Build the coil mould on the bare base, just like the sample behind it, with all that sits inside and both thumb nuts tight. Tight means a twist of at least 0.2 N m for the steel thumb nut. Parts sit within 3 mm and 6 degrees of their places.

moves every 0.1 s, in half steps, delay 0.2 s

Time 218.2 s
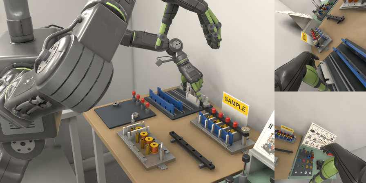C525 R521556420499600500599501511096t515488623i521606624m504606625r487607622l472604602e472546356 L552662574520597513452499588068t515510624i515397625m506456574r490460566l479461560e462593580

hold
hold
L497498498t500493501i500505501
hold
Li500506500
Lt500501500i500501500
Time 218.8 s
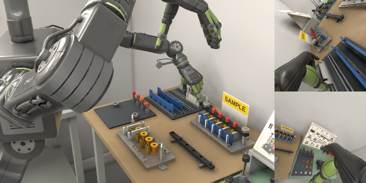C525 R521556420499600500599501511096t515488623i521606624m504606625r487607622l472604602e472546356 L552664574520597513452499587062t515506625i515400625m506456574r490460566l479461560e462595579

L498498499t500496501i500505501m500500499r500500499l500500499
Lt500492501i500507502m500500497r500500497l501500497
Lt500493501
Lt500493501i500507501m500500497r500500497l501499497
Lm500500497r500500497l500500497
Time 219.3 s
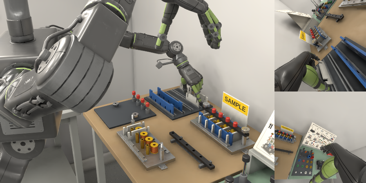C525 R521556420499600500599501511096t515488623i521606624m504606625r487607622l472604602e472546356 L552664574520597513452499587059t515504625i515402626m506456572r490460564l479461558e462595579

Lm500500497l500500498
Lm500500497r500500497l500500498
hold
Lm500500497r500499498l500499498
L497484498
L497462498
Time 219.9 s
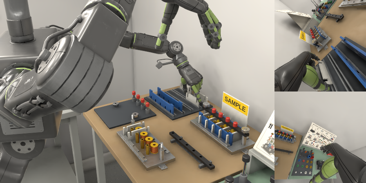C525 R521556420499600500599501511096t515488623i521606624m504606625r487607622l472604602e472546356 L552664574520597513452499587059t515504625i515403625m506456567r490460559l479460554e462595579

L492442490500496500500m500499499r500499499l500499499e488464516
L483430478500488500500e472448528
L471438459500478500500
L459458443499470502500
L455476434497466501500
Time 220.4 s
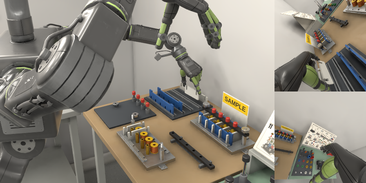C525 R521556420499600500599501511096t515488623i521606624m504606625r487607622l472604602e472546356 L550652571519597514446498584060t515504625i515403625m506455564r490458558l478459552e458587583

L455486431498464499500
L455492434498464499500
L456494437496466500500e482484508
L456496437497468501500e490508506
L456496437500466500500e499518502
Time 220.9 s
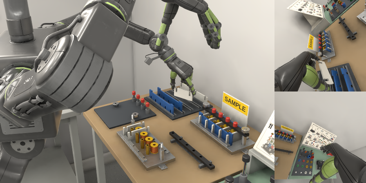C525 R521556420499600500599501511096t515488623i521606624m504606625r487607622l472604602e472546356 L539647556516597519424500565060t515504625i515403625m506455564r490458558l478459552e447576589

L457494435499462497500
L455494434499462497500
L455492431499462497500
L455494431499462497500
L455494434501464498500
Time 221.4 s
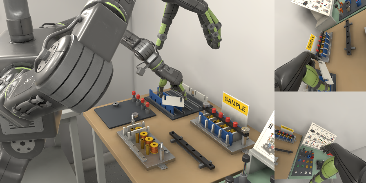C525 R521556420499600500599501511096t515488623i521606624m504606625r487607622l472604602e472546356 L526646536510597522406503534060t515504625i515403625m506455564r490458558l478459552e447579590

L454496433500464500500
L454494433501462498500e574502449
L454496433501462498500e581500434
L455496434501462498500e582500421
L453498435502462501500e578508411
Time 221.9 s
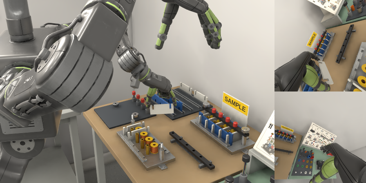C525 R521556420499600500599501511096t515488623i521606624m504606625r487607622l472604602e472546356 L513645518505597524400506499060t515504625i515403625m506455564r490458558l478459552e462581580

L453498435502464501500e574498399
L454504436503464499500e568488394
L460510442503466499500e555490395
L466520455502474501500e538492413
L476522470500482500500e523492434
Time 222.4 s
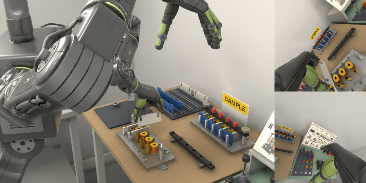C525 R521556420499600500599501511096t515488623i521606624m504606625r487607622l472604602e472546356 L501646500499597525407508465060t515504625i515403625m506455564r490458558l478459552e483580555

L488522486e511494465
L494518499500498500500e505498484
L498508503e501498494
hold
hold
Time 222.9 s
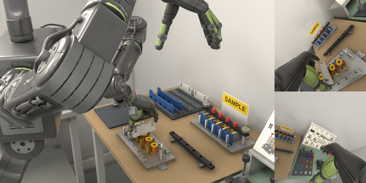C525 R521556420499600500599501511096t515488623i521606624m504606625r487607622l472604602e472546356 L497651494496597525411509455060t515504625i515403625m506455564r490458558l478459552e489579540

hold
hold
hold
L498500503
L497500505
hold
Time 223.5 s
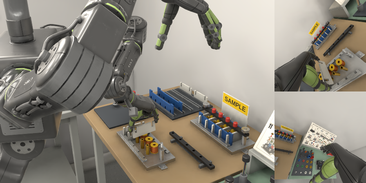C525 R521556420499600500599501511096t515488623i521606624m504606625r487607622l472604602e472546356 L497652494496597525411508455060t515504625i515403625m506455564r490458558l478459552e489579540

hold
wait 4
L499502502500498500500
L499506502502498501500
L499508502
L497508501
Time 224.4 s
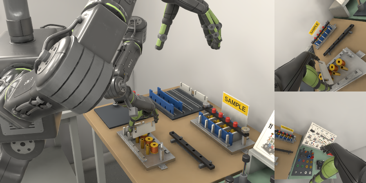C525 R521556420499600500599501511096t515488623i521606624m504606625r487607622l472604602e472546356 L497652494496597525411508455060t515504625i515403625m506455564r490458558l478459552e489579540

L497514501
L499522502
L499524502
L496520502
L496512502
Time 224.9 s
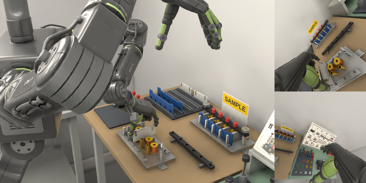C525 R521556420499600500599501511096t515488623i521606624m504606625r487607622l472604602e472546356 L497656494495596526411508455060t515504625i515403625m506455564r490458558l478459552e489582539

L497508501
L496504500
L494502499
L494500499
L493500500
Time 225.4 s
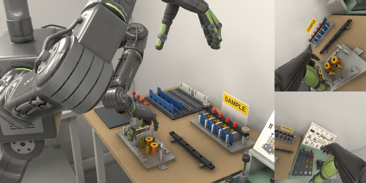C525 R521556420499600500599501511096t515488623i521606624m504606625r487607622l472604602e472546356 L497660494495596526411508454060t515504625i515403625m506455564r490458558l478459552e489585538

L495502501
L497504501
L499502502498500503500
L501502503496500507500
L504502505496500507500
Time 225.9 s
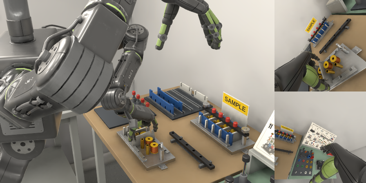C525 R521556420499600500599501511096t515488623i521606624m504606625r487607622l472604602e472546356 L496661494496596526411508455059t515503625i515402625m506455564r490458558l478459552e490586538

L504502505496500507500t499494501
hold
hold
L499498502
hold
